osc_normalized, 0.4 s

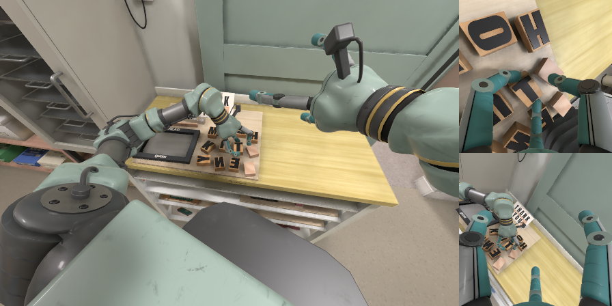R 413 81 379, 60 74 -29, 78 -63 0, 142, tips 0 -82 147, 71 41 147, -71 41 147. L 506 223 47, 22 -44 -87, 39 -78 49, 53, tips 0 31 145, 32 -16 146, -32 -16 146. Base. Camera 92 39 545, 55 32 -77, 50 -87 0

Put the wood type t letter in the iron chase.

[0.000, 0.000, 0.000, 0.000, 0.000, 0.000, -1.00, 0.000, 0.000, 0.000, 0.000, 0.000, 0.000, 0.000, 0.000, 0.000, 0.001, 0.002, 0.108, 0.000, 0.000, 0.000, 0.17, 0.000, 0.093, 0.029, 0.112, -0.081, 0.043, -0.112, -0.081, 0.043, 0.000, 0.000, 0.000]
